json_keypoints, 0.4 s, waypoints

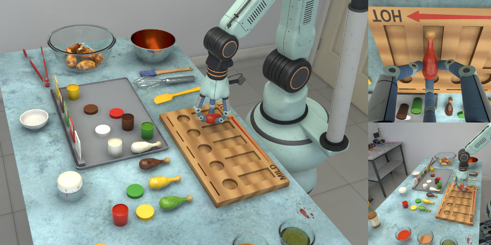R 253 41 68, 0 -1 -100, 49 87 0, 30, tips 0 -22 146, 21 12 146, -20 11 146. Base. Camera 822 978 871, -36 -71 -61, -91 41 7
{"arm": {"points": [252.4, 41.9, 188.4, 240.2, 19.3, 68.5, 264.8, 63.2, 68.3], "thumb": [0.0, -22.2, 146.1], "index": [20.9, 12.2, 146.1], "middle": [-19.9, 11.5, 145.8]}, "base": [0.0, 0.0, 0.000]}

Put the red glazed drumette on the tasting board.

{"arm": {"points": [251.1, 43.6, 180.4, 242.2, 28.3, 60.4, 259.5, 59.1, 60.4], "thumb": [0.0, -12.7, 142.0], "index": [8.1, 4.2, 139.9], "middle": [-7.5, 4.3, 139.8]}, "base": [-0.1, 0.0, 0.000]}
